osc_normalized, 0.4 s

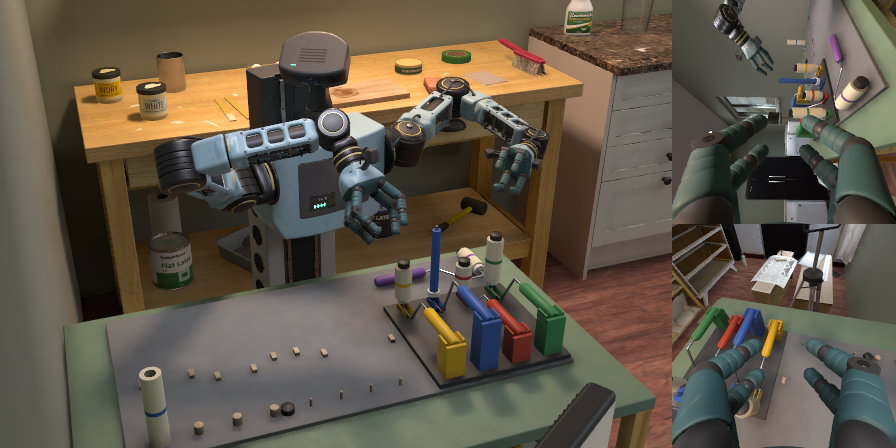R 528 -145 250, 78 2 -62, 1 -100 -1, 45, tips 18 -31 131, 19 31 131, -19 30 131, -19 -30 131. L 363 310 177, 49 -87 -1, -2 0 -100, 34, tips 18 26 131, 19 -25 130, -19 -25 131, -19 25 131. Base. Camera 1610 -910 950, -76 46 -46, 53 85 -1

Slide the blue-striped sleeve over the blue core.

[0.070, -0.595, -0.045, 0.008, 0.056, -0.122, 0.19, 0.000, 0.000, 0.000, 0.000, 0.000, 0.000, 0.000, 0.000, 0.000, 0.000, 0.000, 0.000, 0.000, -0.002, 0.001, 0.000, 0.000, 0.000, 0.37, 0.000, 0.000, 0.000, 0.000, 0.000, 0.000, 0.000, 0.000, 0.000, 0.000, 0.000, 0.000, 0.000, 0.000, 0.000]
